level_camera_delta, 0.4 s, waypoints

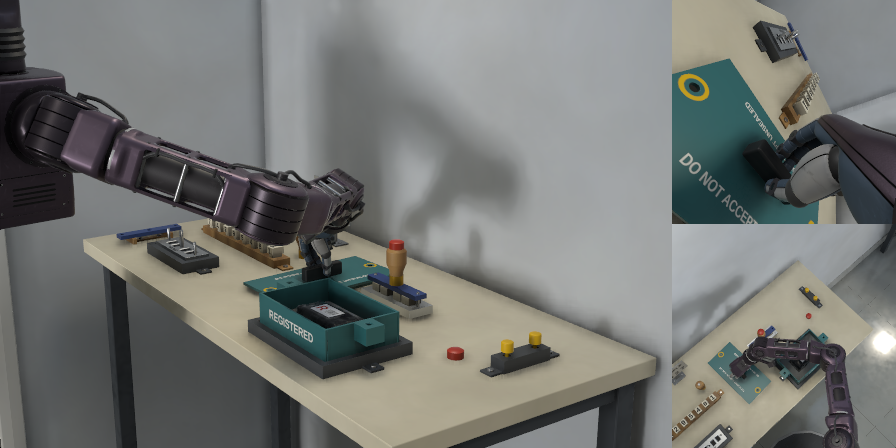R -30 554 1698, 20 95 24, -61 -7 79, 13, tips 13 27 105, 20 53 106, 5 53 105, -8 34 55, -18 33 50. Base. Camera 585, 0 27 96, 100 1 0

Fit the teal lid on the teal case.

R500486500500500500487t501514495i499492498m500491497r500500496l501500497 B500500500
